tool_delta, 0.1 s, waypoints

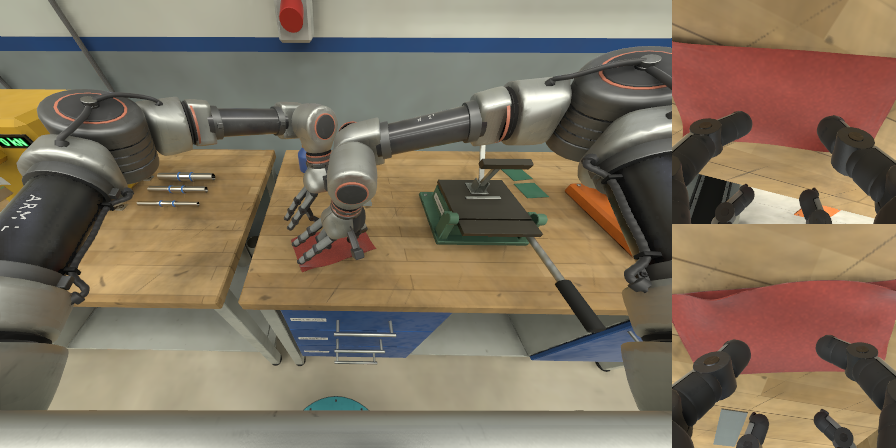R 8 440 337, -7 98 20, -93 0 -36, 40, tips 0 -30 145, 23 103 129, 0 28 147, -23 103 129. L -26 439 426, 8 98 -20, 93 0 36, 40, tips 0 30 145, 23 -102 129, 0 -28 146, -23 -103 129. Base. Head 0 48. Camera 521, 0 74 67, 100 0 0

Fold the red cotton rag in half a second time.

R497500508499500499501t500500500i500500500m500502500r500500500 L500500508500500500499t500500500i500500500m500500500r500500499 B500500500 E496500
